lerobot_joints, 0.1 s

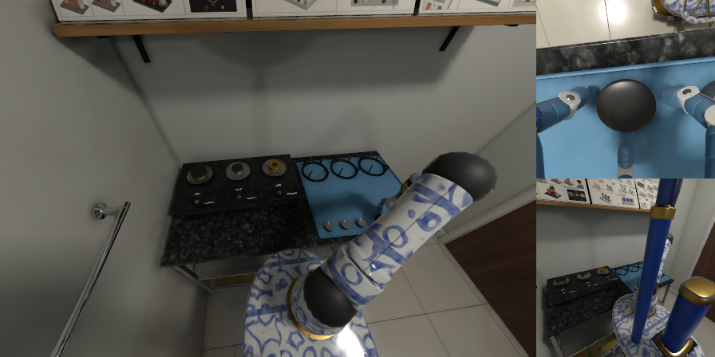R joints 62 46 7 93 -8 41 -105, 329 -430 36, 0 -1 -100, 60 80 -1, 78, tips 0 -47 146, 41 24 146, -41 23 146. Torso joints 580. Base. Camera 17 141 761, 64 -9 -76, -13 -99 0
{"j1.pos": 62.5, "j2.pos": 46.1, "j3.pos": 6.8, "j4.pos": 93.4, "j5.pos": -8.3, "j6.pos": 40.6, "j7.pos": -104.6, "grip.pos": 55, "thumb_x.pos": 0.0, "thumb_y.pos": -47.4, "thumb_z.pos": 146.2, "index_x.pos": 40.7, "index_y.pos": 23.6, "index_z.pos": 146.4, "middle_x.pos": -40.9, "middle_y.pos": 23.3, "middle_z.pos": 146.3, "t1.pos": 580.1, "forward.pos": 0.0, "left.pos": 0.0, "turn_left.pos": 0.0}

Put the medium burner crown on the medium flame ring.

{"j1.pos": 62.3, "j2.pos": 47.3, "j3.pos": 6.6, "j4.pos": 93.6, "j5.pos": -8.5, "j6.pos": 39.1, "j7.pos": -104.3, "grip.pos": 55, "thumb_x.pos": 0.0, "thumb_y.pos": -47.6, "thumb_z.pos": 146.2, "index_x.pos": 41.1, "index_y.pos": 23.3, "index_z.pos": 146.5, "middle_x.pos": -40.9, "middle_y.pos": 23.2, "middle_z.pos": 146.3, "t1.pos": 580.1, "forward.pos": 0.0, "left.pos": 0.0, "turn_left.pos": 0.0}
